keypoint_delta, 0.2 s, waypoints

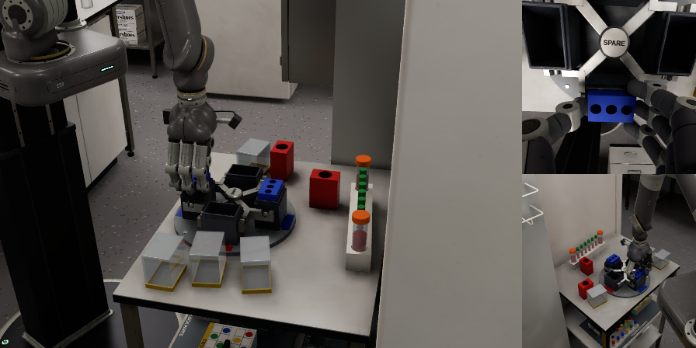R -156 698 1217, -1 100 -2, -25 -2 -97, 58, tips 0 -39 176, 30 32 177, 0 43 179, -30 33 178. Base. Camera 1637, -1 50 87, 100 2 0

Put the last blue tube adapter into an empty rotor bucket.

R500499500501500505499500496t500498500i500502500m500502500r500502500 B500500500
